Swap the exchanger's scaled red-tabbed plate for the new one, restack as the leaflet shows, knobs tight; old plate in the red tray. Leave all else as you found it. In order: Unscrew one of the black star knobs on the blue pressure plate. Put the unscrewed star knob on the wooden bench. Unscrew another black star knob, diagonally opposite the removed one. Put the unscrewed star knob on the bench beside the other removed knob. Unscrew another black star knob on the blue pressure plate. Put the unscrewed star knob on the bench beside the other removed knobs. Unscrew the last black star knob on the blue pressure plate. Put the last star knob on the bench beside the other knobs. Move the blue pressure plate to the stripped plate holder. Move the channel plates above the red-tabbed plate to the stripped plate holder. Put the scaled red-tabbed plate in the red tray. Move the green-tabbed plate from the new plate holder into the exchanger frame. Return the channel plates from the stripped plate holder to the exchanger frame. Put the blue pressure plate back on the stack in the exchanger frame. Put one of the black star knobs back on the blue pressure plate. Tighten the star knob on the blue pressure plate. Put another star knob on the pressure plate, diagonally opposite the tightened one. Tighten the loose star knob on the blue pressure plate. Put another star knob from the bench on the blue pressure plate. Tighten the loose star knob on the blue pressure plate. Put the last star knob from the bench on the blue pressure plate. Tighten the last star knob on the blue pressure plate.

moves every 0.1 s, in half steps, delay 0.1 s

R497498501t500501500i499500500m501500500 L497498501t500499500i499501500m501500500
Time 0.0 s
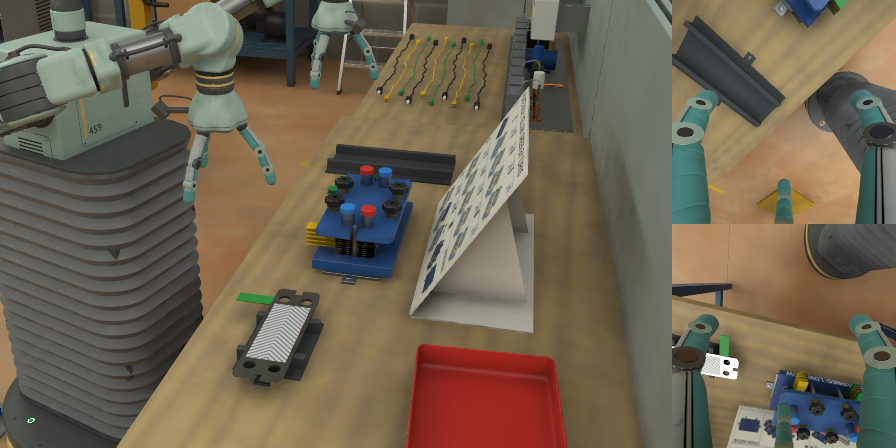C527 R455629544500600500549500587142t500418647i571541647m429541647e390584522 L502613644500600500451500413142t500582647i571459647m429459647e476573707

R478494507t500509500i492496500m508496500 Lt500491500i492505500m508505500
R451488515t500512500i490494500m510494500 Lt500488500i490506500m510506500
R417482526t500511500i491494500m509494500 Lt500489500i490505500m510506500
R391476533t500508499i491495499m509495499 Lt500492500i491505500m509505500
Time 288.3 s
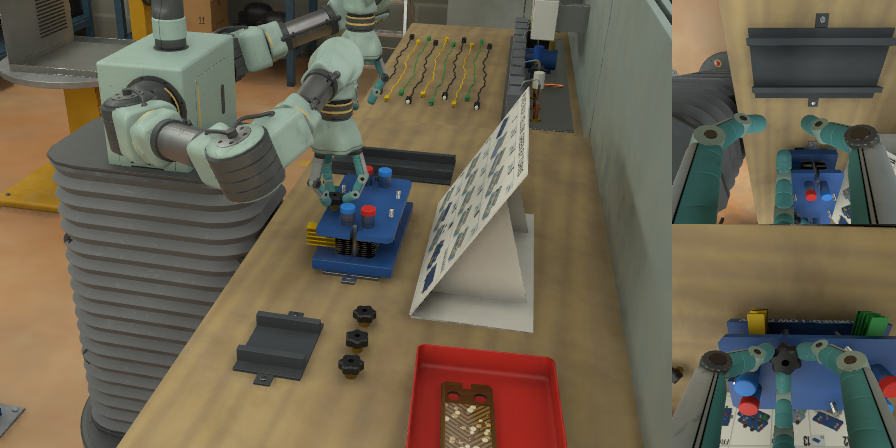C527 R502646563500600500567500575027t500480646i519512645m481510645e469605505 L514629649500600500596500529043t500529647i526485646m475485646e519593715

R498490503500496500500t500509496i489494495m511493495
R498484503500476500500t500499500i501500500m500500501
R498480503500450500500t500498500i502501500m499501500
R498480503500412500500t500497500i503501500m498502500
R497486501500382500500t500497500i503502500m498502499
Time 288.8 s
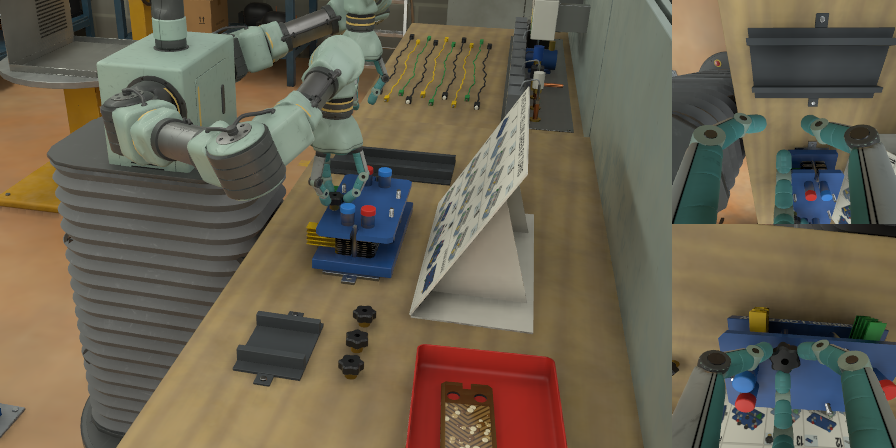C527 R502644564500600500554500584033t500476646i521513646m478511647e469602505 L514629649500600500596500529043t500529647i526485646m475485646e519593715

R497494501500362500500t500494500i504502501m497503500
R498498499498354499500t500495500i503501501m497503500
R500498500498352499500
R499498502497352501500
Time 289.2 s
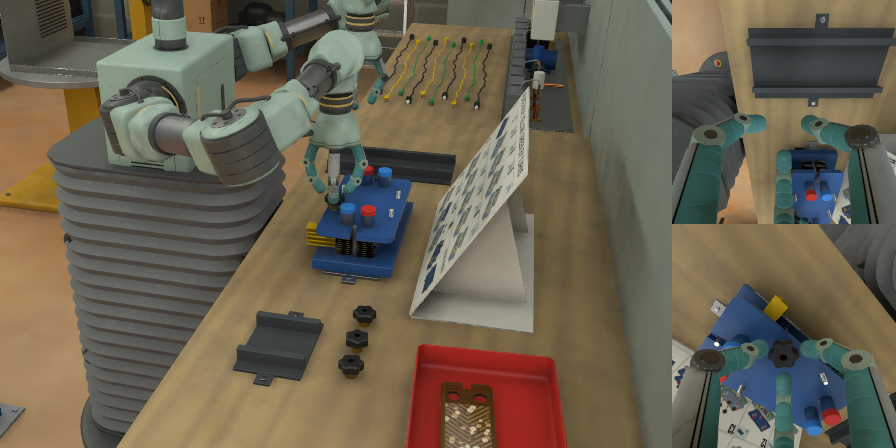C527 R502643564500600499492501600041t500471646i525515646m476514646e468598505 L514629649500600499596500529043t500529647i526485646m475485646e519593715

R497496501499352502500i501500500m499500500
R497496501499352502500
R497496501499352502500
R499498502497352501500
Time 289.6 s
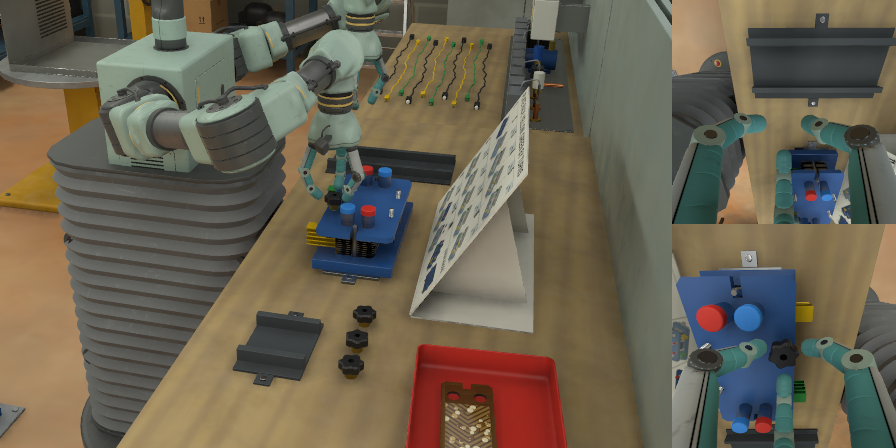C527 R502643564500600499415501553043t500471646i526515647m474515646e466593505 L514629649500600499596500529043t500529647i526485646m475485646e519593715

R499498502497352501500
R499498502497352501500
R496496502498352503500
R497496501498350503500
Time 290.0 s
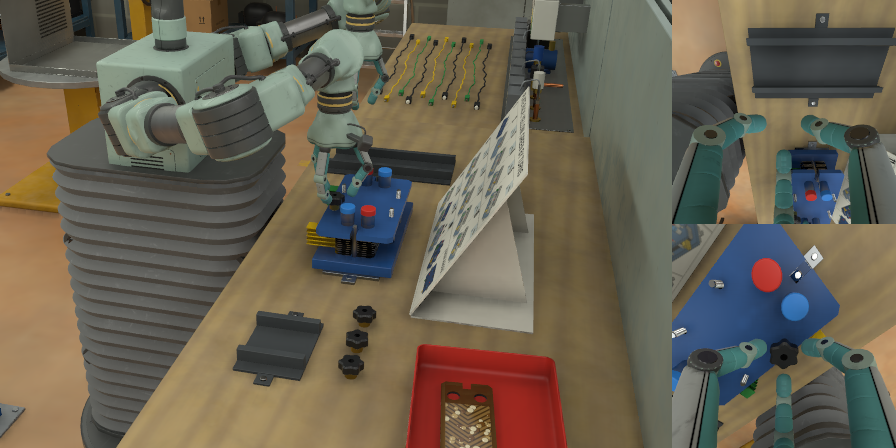C527 R502643564501600498404500472043t500471646i526515647m474515646e465589505 L514629649500600500596500529043t500529647i526485646m475485646e519593715

R497498501498350503500
R499498502498350503500
R499498502498352503500
R496496502496352502500
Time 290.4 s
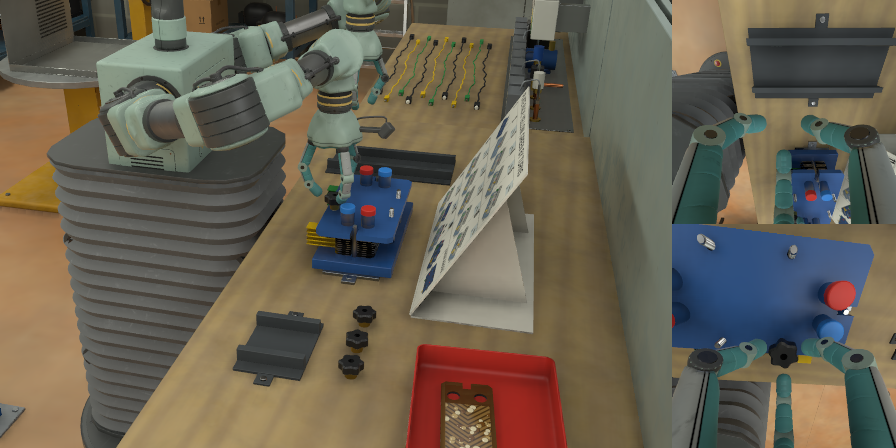C527 R502643564501600497457498410043t500471646i526515647m474515646e464586506 L514629649500600500596500529043t500529647i526485646m475485646e519593715

R497496501498352503500
R497496501497352505500
R497498501497352505500
R499498502497352505500
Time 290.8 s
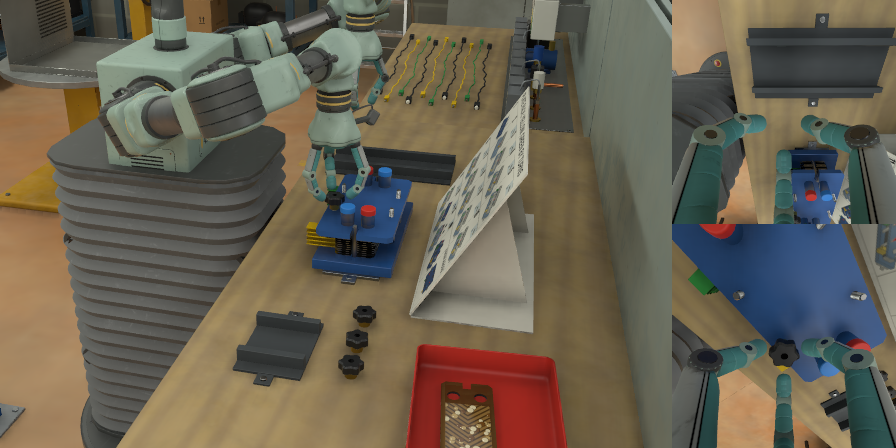C527 R502643564501600497538496407043t500471646i526515647m474515646e463583507 L514629649500600500596500529043t500529647i526485646m475485646e519593715

R499500502497350505500
R499504502497350505500
R497510501497352505500
R497514501497360505500
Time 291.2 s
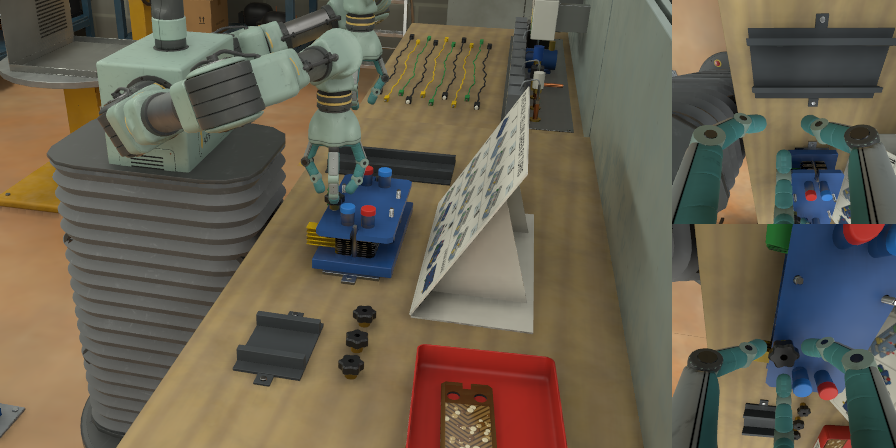C527 R502643564502600496594497466043t500471646i526515647m474515646e463581508 L514629649500600499596500529043t500529647i526485646m475485646e519593715

R497512501497398505500
hold
hold
R497498501500496500500
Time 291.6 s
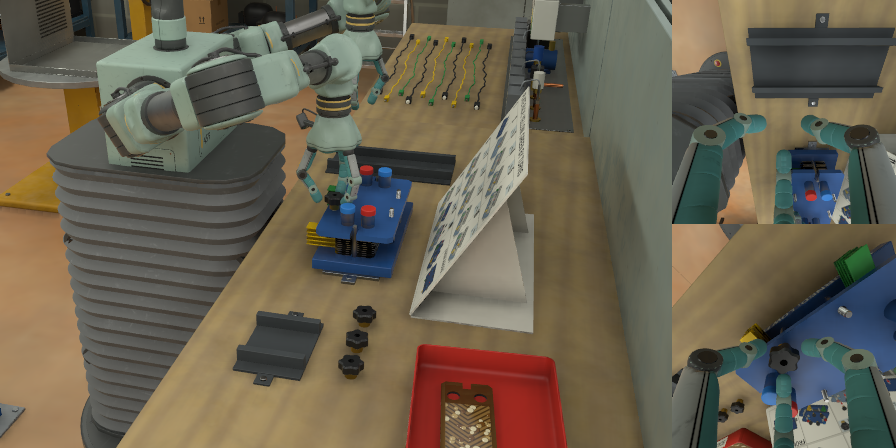C527 R502645564501600495598500520043t500471646i526515647m474515646e463580508 L514629649500600500596500529043t500529647i526485646m475485646e519593715

R497498501
hold
Rt500504500i496498500m504498500
R499498502499500497500
Rt500504500i496498500
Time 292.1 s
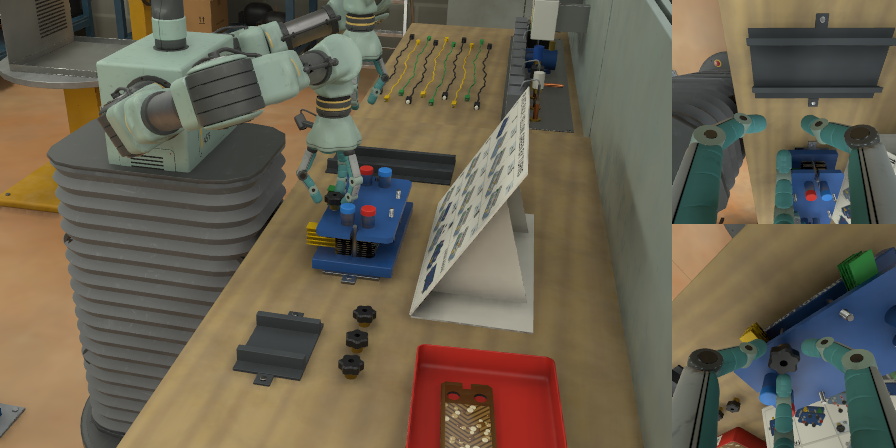C527 R502645564502600495598499521040t500472646i524514647m476514646e463580508 L514629649500600499596500529043t500529647i526485646m475485646e519593715

Rt500504500i496497500m504498500
Rt500504500i496497500m504498500
Rt500499500i496497500m501499500
R497498501500514500500i495498500m499500500
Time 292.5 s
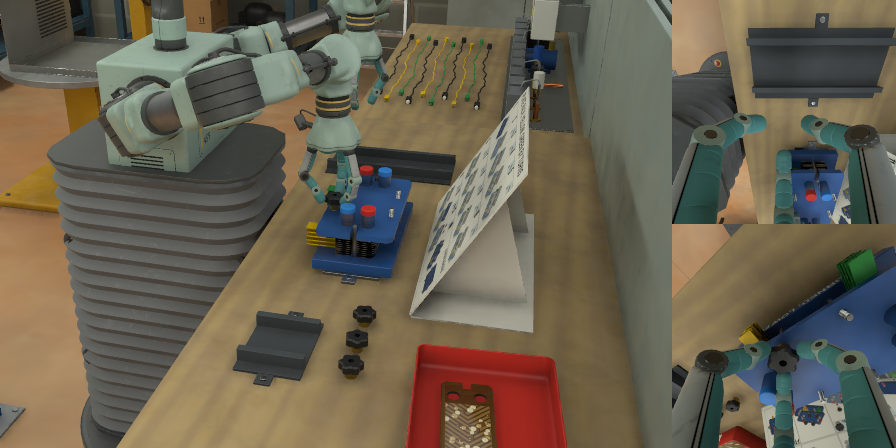C527 R502645564503600495598498521032t500476647i520511647m478512647e463580508 L514629649500600500596500529043t500529647i526485646m475485646e519593715

R499498502501536498500t500512495i485492492m516491492
R497498501502570497500t500523490i474485483m528484484
R497498501503604495500m526485484
R497498501503630492500t500523488i472485481m529483481
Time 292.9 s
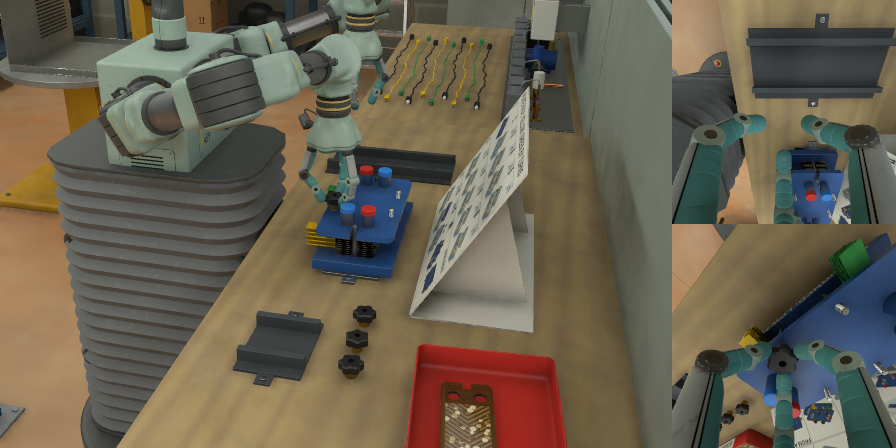C527 R502646564502600495600498498029t500477646i518510646m480512646e463581508 L514629649500600499596500529043t500529647i526485646m475485646e519593715

R497498501503642492500e506510499
R497498501503648492500t500522489
R497496501504648493500t500525487i468483477m532480478
R497496501506648492500t500527485i465481473m535478474
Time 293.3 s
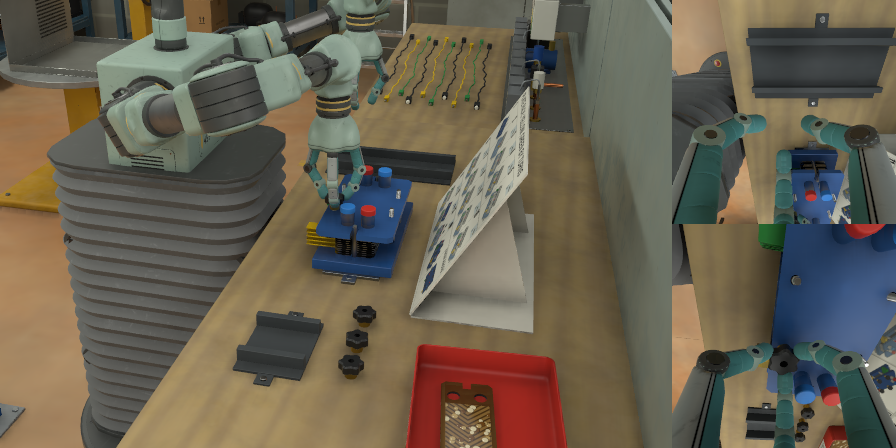C527 R502646564502600495577495436028t500478645i518510646m480513646e464583508 L514629649500600499596500529043t500529647i526485646m475485646e519593715

R497496501506648492500t500530482i462479468m537476469
R496496502504648491500
R496496502503650492500
R496496502503650492500m536476470
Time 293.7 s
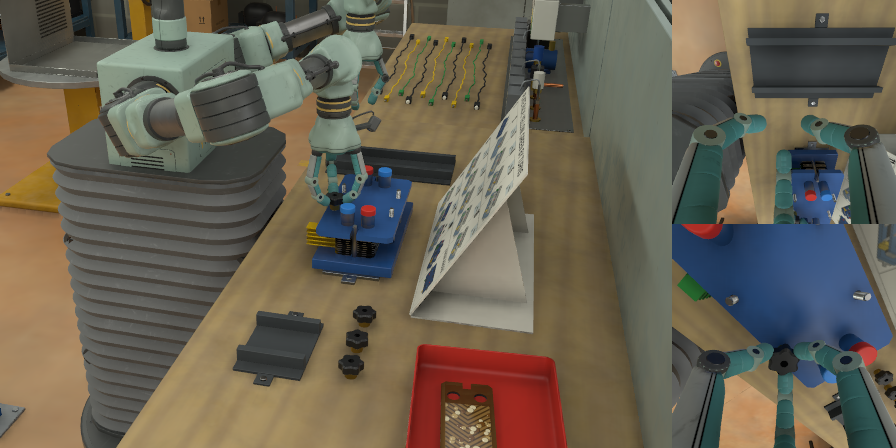C527 R502646564503600495493496400028t500479645i519510646m481513645e465586506 L514629649500600500596500529043t500529647i526485646m475485646e519593715

R496496502503648492500
R496496502503648492500
R496496502503648492500
R498496503503648492500i461481468m535476472
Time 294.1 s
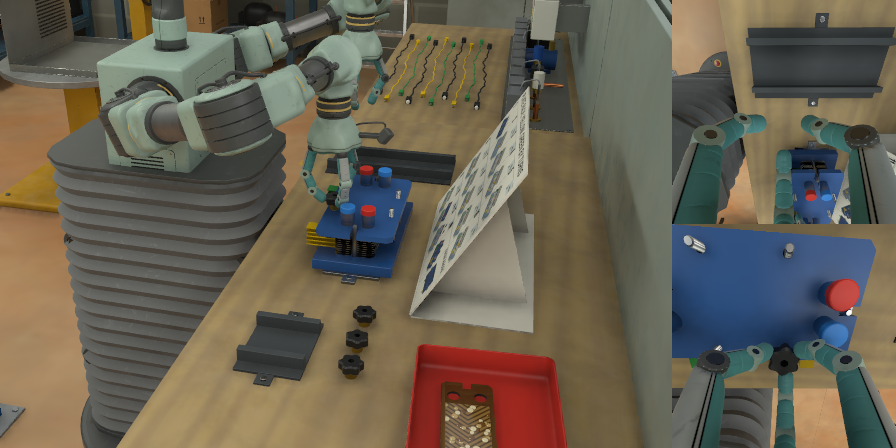C527 R502646564502600495421499438028t500478645i519509646m482513645e466590506 L514629649500600500596500529043t500529647i526485646m475485646e519593715

R497496505503648492500
R497496505503648492500
R497496505504648491500
R497496505503648492500
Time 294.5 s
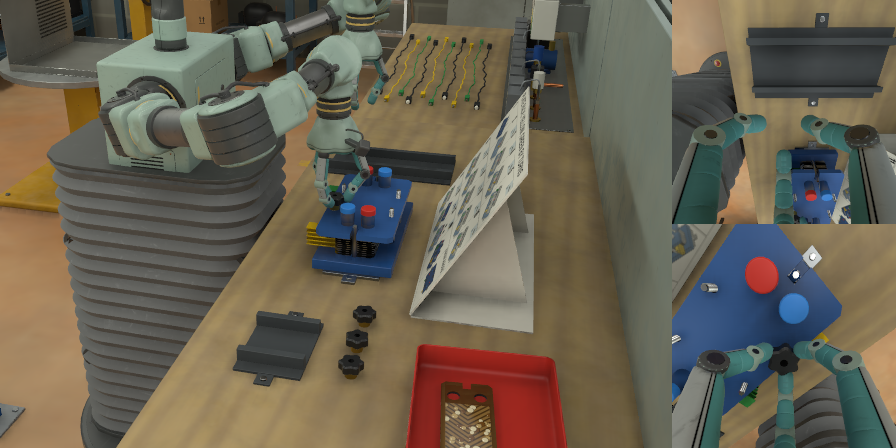C527 R502646564502600495401503517028t500478645i519509646m482513645e467594505 L514629648500600500596500529043t500529647i526485646m475485646e519593715

R498496503503650492500
R499496504503650492500
R499496504503648492500
R499496504503648492500
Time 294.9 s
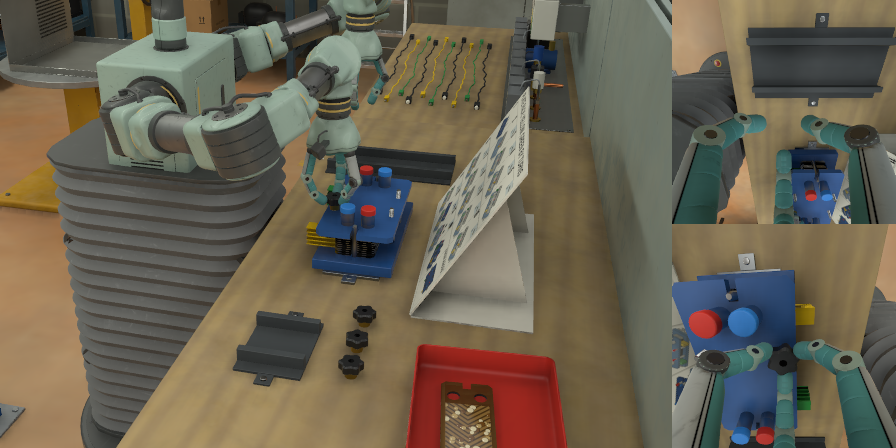C527 R502646564502600496447505585028t500478646i519509646m481512645e469599505 L514629649500600500596500529043t500529647i526485646m475485646e519593715

R499496504503648492500
R499496504502624494500i461482469
R501496503501580496500
hold
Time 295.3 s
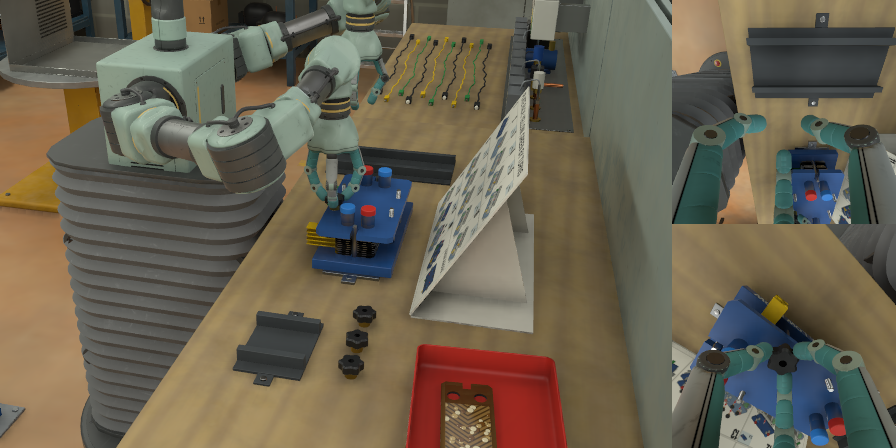C527 R502646564502600496515504599028t500478646i518510646m481512645e470603506 L514629649500600500596500529043t500529647i526485646m475485646e519593715

hold
hold
hold
R501492503t500517492i478490488m521487489
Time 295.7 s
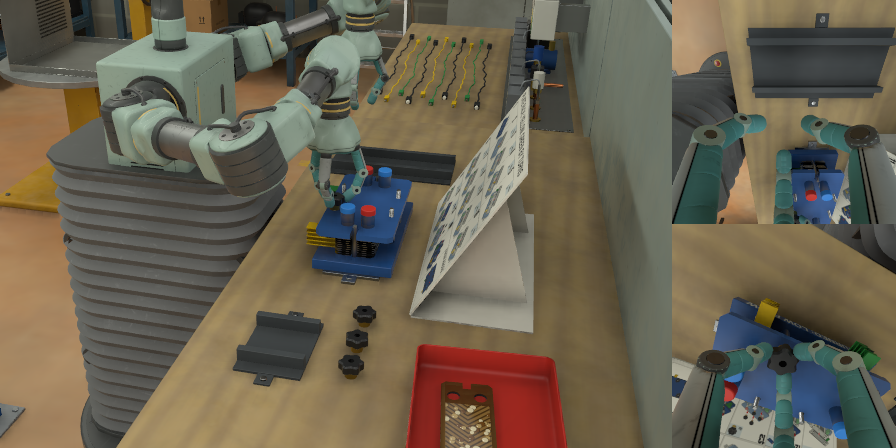C527 R502646564502600496531503595028t500478646i518510646m480511645e471604506 L514629649500600500596500529043t500529647i526485646m475485646e519593715

R501486503498494499500t500499500i499500500m501500500
R501482503498474499500t500499500i501501500m499501500
R499478502497448501500t500498500i502501500m498501500
R499482502498412503500t500498499i502501499m497502499
R497488501497382505500t500496500i505503500m496502500
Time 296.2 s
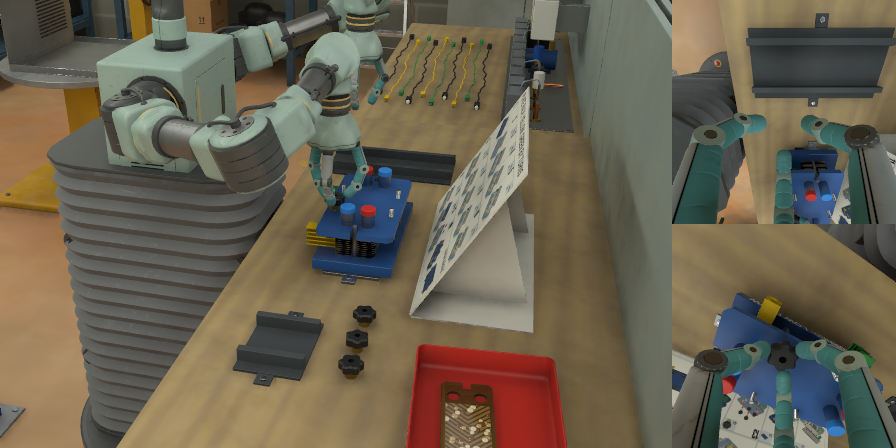C527 R502644564503600495515504599033t500475646i520512647m479512646e470600506 L514629649500600500596500529043t500529647i526485646m475485646e519593715

R497496501496362507500i505503500
R497498501496354507500
R497498501496352507500i502501500
R497498501496352507500t500499500
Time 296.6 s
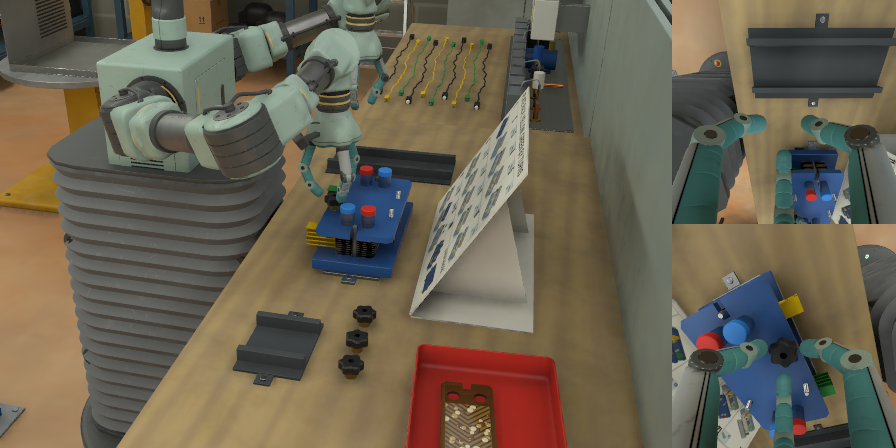C527 R502643564503600495452506588041t500471646i525514646m475514646e469596506 L514629649500600500596500529043t500529647i526485646m475485646e519593715

R497496501496352507500m499501500
R497496501496352507500
R499498502496352507500
R500498500496352507500
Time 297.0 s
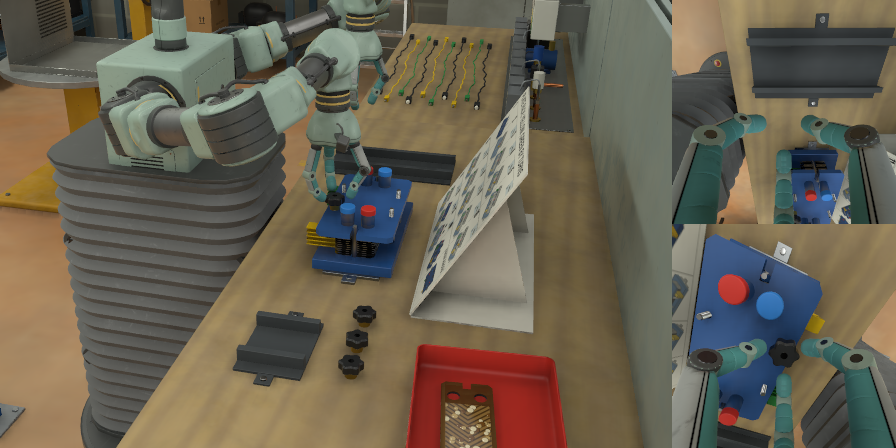C527 R502643564503600495403504524043t500470646i525515646m475515646e467592506 L514629649500600500596500529043t500529647i526485646m475485646e519593715

R499498502496352507500
R497498501496352507500
R497498501496352507500
R497496501496352507500
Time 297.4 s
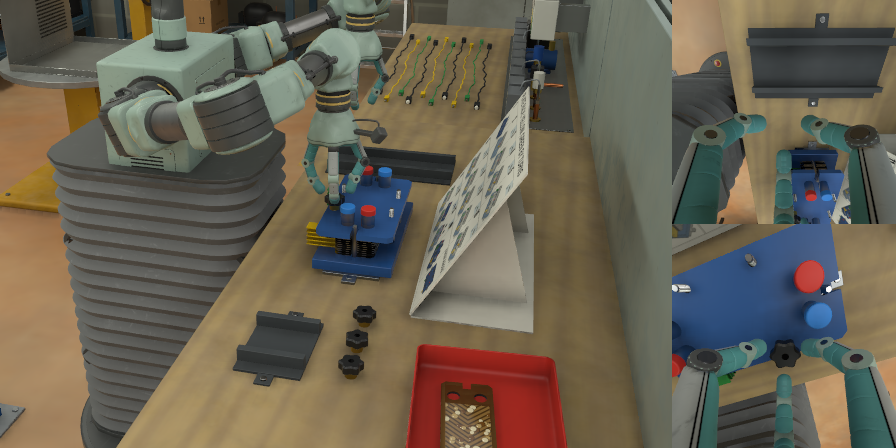C527 R502643564503600495424499436043t500470646i525515646m474515646e465587507 L514629649500600500596500529043t500529647i526485646m475485646e519593715

R497496501496352507500
R497496501496352507500
R497498501496350507500
R497498501496350507500
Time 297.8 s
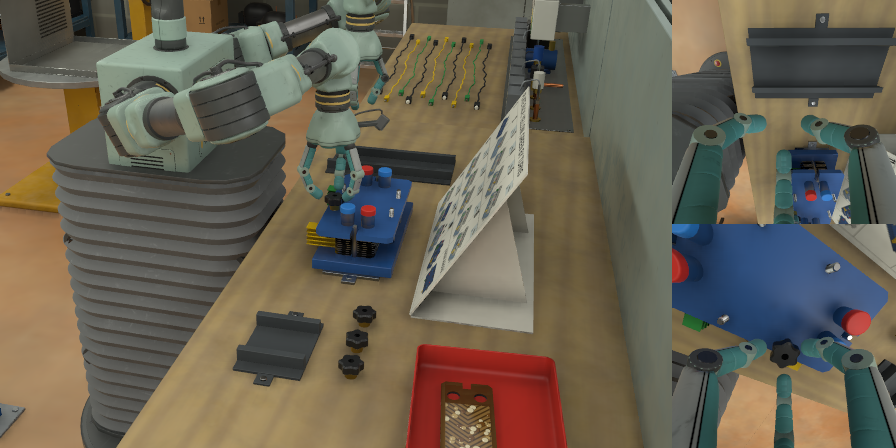C527 R502643564503600495496495400043t500470646i525515646m474515646e464584507 L514629649500600499596500529043t500529647i526485646m475485646e519593715

R500498500494352508500
R500498500494352508500
R500500500494352508500
R497504501497352508500
